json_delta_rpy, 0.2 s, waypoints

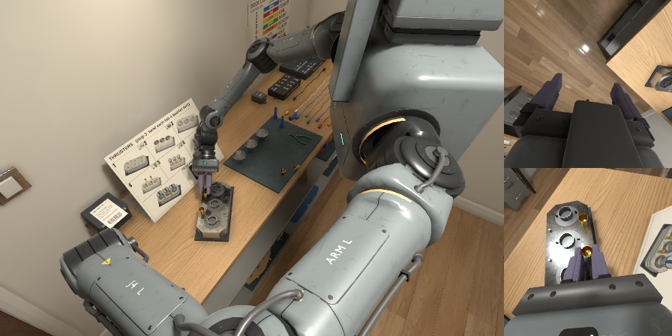R 474 -131 74, -2 74 -68, 100 4 1, 18. L 481 374 269, 0 0 -100, 0 -100 0, 94. Base. Camera 249 529 951, 5 -67 -74, -100 -7 0

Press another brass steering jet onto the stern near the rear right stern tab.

{"right": {"position": {"x": -2.0, "y": -0.1, "z": -5.9}, "rotation": {"roll": -0.6, "pitch": 0.0, "yaw": 0.1}, "grip": 0.00}, "left": {"position": {"x": -0.4, "y": -0.2, "z": -0.2}}, "base": {"forward": 0.1, "left": 0.1, "turn_left": 0.0}}
